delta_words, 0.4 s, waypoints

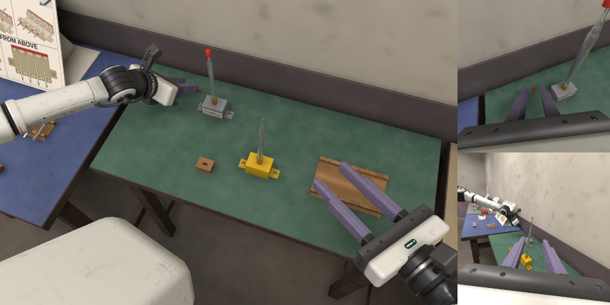R 154 541 244, -52 18 84, 85 0 53, 45. L -143 731 614, 41 71 57, 81 0 -59, 32. Camera 797, -4 87 48, 100 4 0

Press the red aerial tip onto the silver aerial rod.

R right 0 L right 17 down 41 away 31 tipaway 0
